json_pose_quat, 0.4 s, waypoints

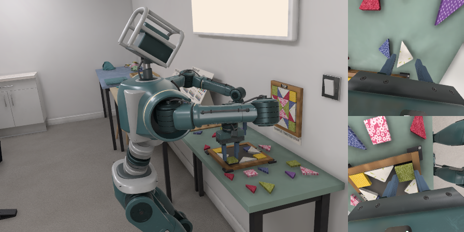R 337 -81 41, 0 0 -100, -100 1 0, 43. L 502 164 38, 0 0 -100, 100 -9 0, 52. Base. Camera -208 -1240 628, 25 92 -29, 96 -28 -8
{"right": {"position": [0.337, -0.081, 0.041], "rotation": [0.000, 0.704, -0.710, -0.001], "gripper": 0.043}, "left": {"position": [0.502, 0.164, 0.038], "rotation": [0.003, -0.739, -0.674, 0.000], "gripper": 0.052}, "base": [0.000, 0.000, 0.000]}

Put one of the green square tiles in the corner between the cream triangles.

{"right": {"position": [0.336, -0.082, 0.031], "gripper": 0.035}, "left": {"position": [0.502, 0.164, 0.021], "rotation": [0.000, -0.739, -0.674, 0.003]}}
